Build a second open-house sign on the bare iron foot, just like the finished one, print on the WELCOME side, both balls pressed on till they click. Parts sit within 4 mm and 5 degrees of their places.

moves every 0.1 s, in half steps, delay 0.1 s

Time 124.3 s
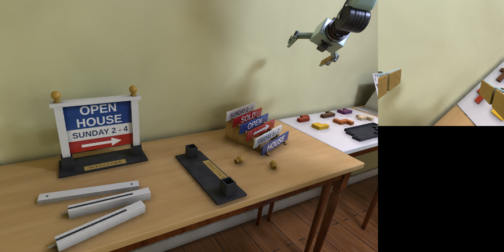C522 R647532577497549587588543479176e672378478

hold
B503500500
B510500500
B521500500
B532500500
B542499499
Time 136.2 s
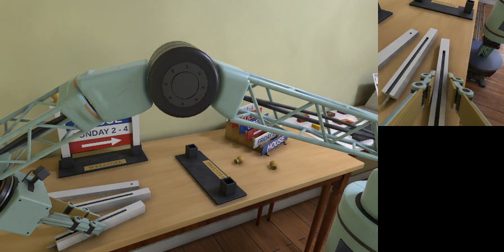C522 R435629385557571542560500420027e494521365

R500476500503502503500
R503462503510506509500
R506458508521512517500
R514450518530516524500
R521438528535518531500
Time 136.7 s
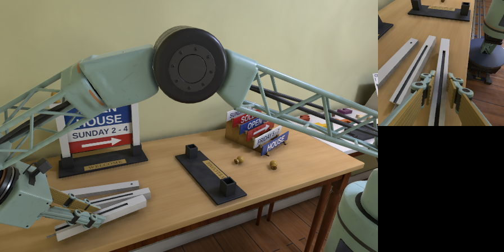C522 R436622386553571546554513417027e496514364

R529424542537520536500
R536418554537522541500
R544418562535522541500
R549418568535520541500
R554420575534520542500
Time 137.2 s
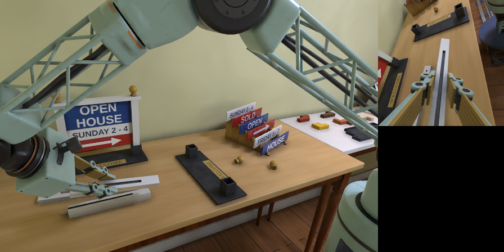C522 R445603399539570560527554420027e510486364

R560426583532520545500
R562432589529518546500
R567436593527518547500
R570442596522516547500
R573448599521516548500
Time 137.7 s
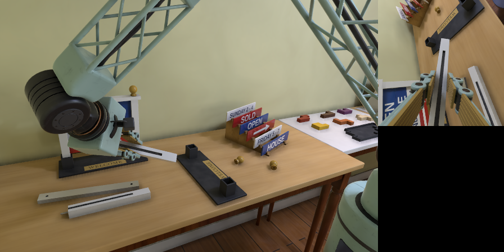C522 R461586421520565573486576436027e531458370

R574456601517514549500
R575460603513514549500
R576466605508512549500
R578470604505512548500
R578476606501512548500
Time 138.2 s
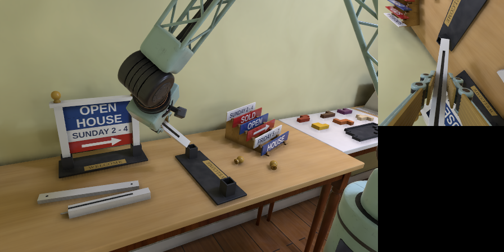C522 R482575449497560580443565449027e560434384

R578480606495510548500
R575482603489510546500
R569484594484510544500
R563488586483512540500
R558492578477512538500
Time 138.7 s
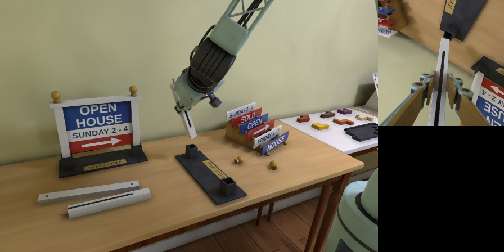C522 R498571472480563575421534450027e580423396

R550494565475512537500
R536498548476512530500
R521504528479512522500
R507516512488508512500
R503526503495504504500
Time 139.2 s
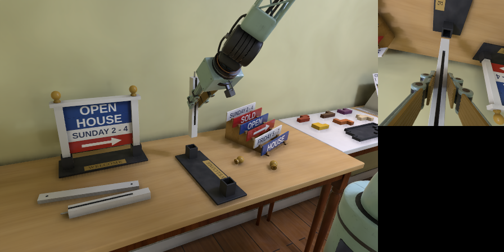C522 R508571485468570564411501455027e599417405

R500522500
hold
hold
R500500500
R500502500
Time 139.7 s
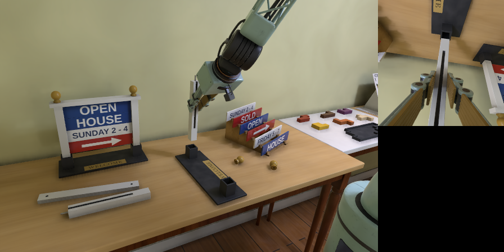C522 R508575485468571563411500455027e597418407

R499514498
R499528498
R497534499500500500500
R500528500
R502520499
